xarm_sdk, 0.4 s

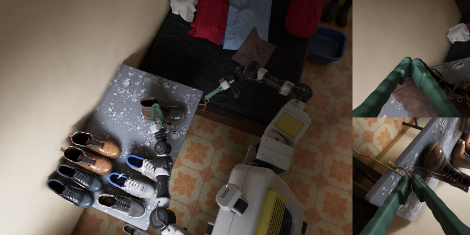R 497 -597 76, 60 58 -55, 4 66 75, 1. L 740 -379 193, 54 -84 5, -58 -41 -71, 0. Camera 352 135 1540, 17 -34 -93, -93 -38 -4
right.set_servo_cartesian([496.7, -597.1, 76.2, 126.3, 21.6, 149.6])
right.set_gripper_position(7)
left.set_servo_cartesian([739.9, -378.7, 192.8, -86.3, -44.8, -150.1])
left.set_gripper_position(0)

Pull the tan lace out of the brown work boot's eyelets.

right.set_servo_cartesian([497.9, -597.9, 72.3, 126.6, 21.3, 149.7])
right.set_gripper_position(124)
left.set_servo_cartesian([739.6, -380.5, 186.9, -86.9, -44.9, -149.7])
left.set_gripper_position(3)
